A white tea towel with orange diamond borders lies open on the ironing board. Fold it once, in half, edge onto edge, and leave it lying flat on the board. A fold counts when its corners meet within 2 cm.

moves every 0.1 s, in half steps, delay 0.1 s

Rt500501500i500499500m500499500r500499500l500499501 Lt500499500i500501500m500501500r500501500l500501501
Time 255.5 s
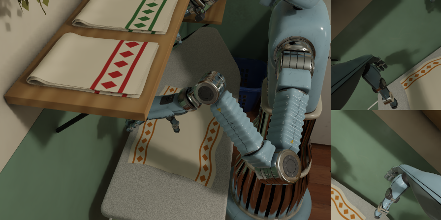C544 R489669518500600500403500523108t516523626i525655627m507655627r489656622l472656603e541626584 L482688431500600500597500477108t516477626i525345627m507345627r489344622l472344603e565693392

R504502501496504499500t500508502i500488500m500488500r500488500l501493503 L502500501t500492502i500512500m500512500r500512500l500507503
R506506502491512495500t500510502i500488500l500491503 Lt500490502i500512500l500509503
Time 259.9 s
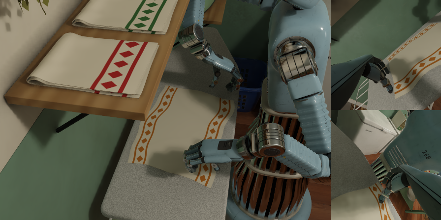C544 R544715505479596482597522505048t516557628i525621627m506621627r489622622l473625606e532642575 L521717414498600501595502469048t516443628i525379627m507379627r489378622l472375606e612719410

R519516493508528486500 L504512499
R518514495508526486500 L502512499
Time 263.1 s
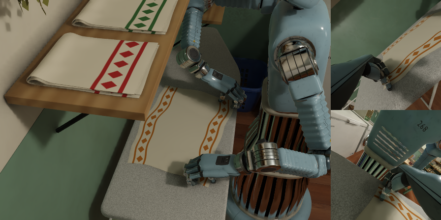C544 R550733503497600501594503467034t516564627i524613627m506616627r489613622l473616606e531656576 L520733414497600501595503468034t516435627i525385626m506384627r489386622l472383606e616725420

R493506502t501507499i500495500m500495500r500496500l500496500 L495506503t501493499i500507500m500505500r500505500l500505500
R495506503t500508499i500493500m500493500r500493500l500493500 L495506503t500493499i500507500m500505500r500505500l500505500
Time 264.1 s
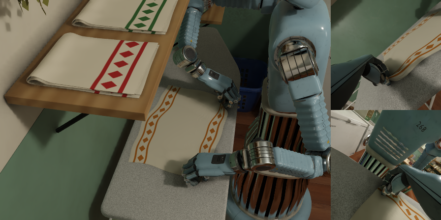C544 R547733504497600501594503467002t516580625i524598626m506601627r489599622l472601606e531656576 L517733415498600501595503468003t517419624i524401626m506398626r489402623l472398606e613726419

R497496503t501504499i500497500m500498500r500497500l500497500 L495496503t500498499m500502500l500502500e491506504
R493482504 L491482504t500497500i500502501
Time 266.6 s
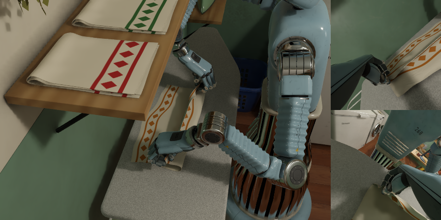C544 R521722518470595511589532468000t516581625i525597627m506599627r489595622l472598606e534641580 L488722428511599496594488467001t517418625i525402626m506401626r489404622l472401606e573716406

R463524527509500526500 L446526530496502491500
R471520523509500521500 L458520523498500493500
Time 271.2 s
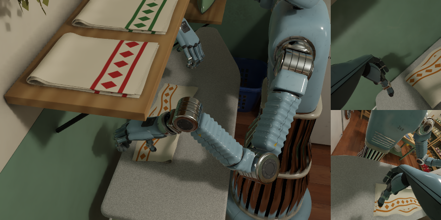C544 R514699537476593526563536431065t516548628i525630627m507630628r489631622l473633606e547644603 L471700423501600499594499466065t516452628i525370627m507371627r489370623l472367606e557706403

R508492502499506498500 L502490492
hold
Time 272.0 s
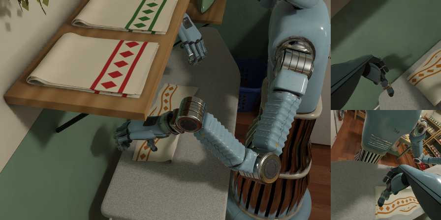C544 R516698537478594526561534428065t516548628i525630627m507630628r489631622l473633606e548643604 L472698422500600500594500466065t516452628i525370627m507371627r489370623l472367606e557705403

hold
hold
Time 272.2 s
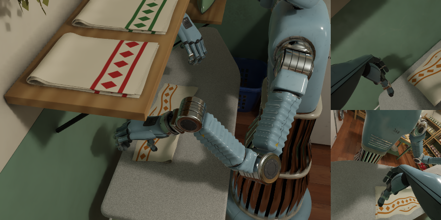C544 R516698537478594526561534428065t516548628i525630627m507630628r489631622l473633606e548643604 L472698422500600500594499466065t516452628i525370627m507371627r489370623l472367606e557705403

R502498501
done
